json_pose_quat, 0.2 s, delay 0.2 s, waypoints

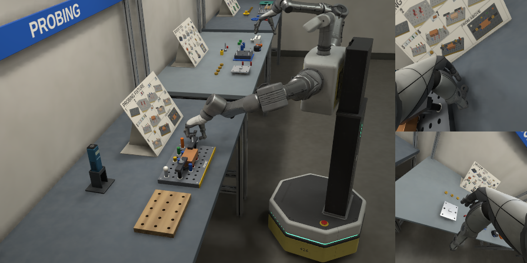R 508 -443 298, 0 0 -100, 100 0 0, 104, tips 9 -10 133, 25 112 135, 7 113 135, -11 113 131. L 526 512 21, 0 0 -100, -97 -25 0, 17, tips 16 -27 122, 18 -74 124, 7 -47 80, -11 -43 71. Base. Camera -311 1986 1000, 43 -76 -48, -89 -46 -5
{"right": {"position": [0.508, -0.443, 0.298], "rotation": [0.001, -0.707, -0.707, 0.001], "gripper": 0.104, "thumb": [0.009, -0.010, 0.133], "index": [0.025, 0.112, 0.135], "middle": [0.007, 0.113, 0.135], "ring": [-0.011, 0.113, 0.131]}, "left": {"position": [0.526, 0.512, 0.021], "rotation": [0.000, -0.790, 0.613, -0.002], "gripper": 0.017, "thumb": [0.016, -0.027, 0.122], "index": [0.018, -0.074, 0.124], "middle": [0.007, -0.047, 0.080], "ring": [-0.011, -0.043, 0.071]}, "base": [0.000, 0.000, 0.000]}

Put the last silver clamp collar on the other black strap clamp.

{"right": {"position": [0.509, -0.443, 0.297], "rotation": [0.000, -0.707, -0.707, 0.000]}, "left": {"position": [0.526, 0.513, 0.004], "rotation": [0.002, -0.788, 0.616, 0.000], "middle": [0.007, -0.047, 0.079], "ring": [-0.011, -0.044, 0.071]}, "base": [0.000, -0.001, 0.000]}
